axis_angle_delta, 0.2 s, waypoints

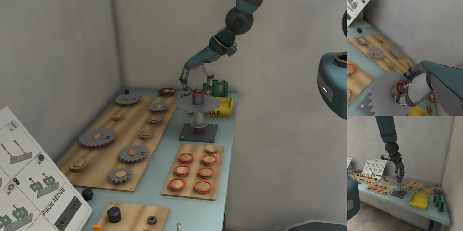R 493 0 145, 2 1 -100, 100 -5 1, 36, tips 16 21 124, 24 72 126, 6 72 126. Base. Camera 333 951 533, 22 -87 -44, -97 -22 -5

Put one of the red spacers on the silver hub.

position: 0.0 -0.1 -0.5; rotation: 0.51 -0.31 -0.80 1.9; gripper: 2.2; thumb: 0.0 0.3 0.0; index: -0.1 -0.2 -0.1; middle: 0.0 -0.1 0.0
base: -0.1 0.0 0.0
